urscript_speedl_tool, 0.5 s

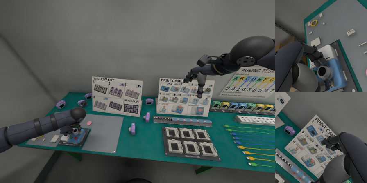R 261 271 347, 0 100 0, -11 0 99, 96, tips 15 -12 123, 21 106 124, 4 106 125, -13 107 122, -28 104 102. L -410 587 293, 0 100 1, 100 0 4, 36, tips 15 -21 124, 24 -73 125, 6 -72 125, -10 -40 66, -21 -39 60. Base. Camera 657, 0 65 76, 100 0 0

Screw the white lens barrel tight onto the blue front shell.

speedl(in_tool([0.000, 0.000, -0.001, 0.00, 0.00, 0.00]), a=5) # right
rq_move(0) # right
set_thumb([0.000, 0.000, 0.000]) # right
set_index([0.000, 0.000, 0.000]) # right
set_middle([0.000, 0.000, 0.000]) # right
set_ring([0.000, 0.000, 0.000]) # right
set_little([0.000, 0.000, 0.000]) # right
speedl(in_tool([-0.001, 0.002, 0.000, 0.00, 0.00, -0.03]), a=5) # left
rq_move(196) # left
set_thumb([0.000, -0.005, 0.000]) # left
set_index([0.000, 0.009, 0.000]) # left
set_middle([-0.001, 0.003, -0.002]) # left
set_ring([0.000, 0.000, 0.000]) # left
set_little([0.000, 0.000, 0.000]) # left
set_base([0.000, 0.000, 0.000])
